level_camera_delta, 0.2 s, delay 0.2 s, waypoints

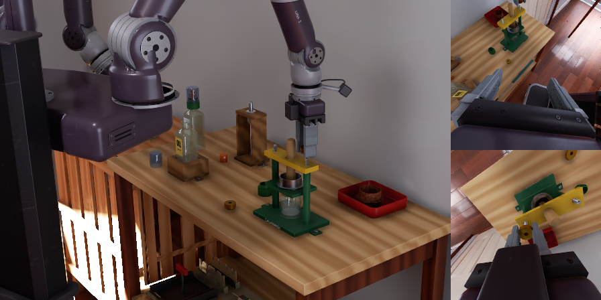R 166 611 1591, 1 100 2, -32 -1 95, 28. L -205 527 1673, 64 73 -22, -40 7 -92, 94. Base. Camera 813, -1 36 93, 100 3 0

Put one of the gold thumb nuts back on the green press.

R500509500500500500472 L500500500500500500500 B499500500
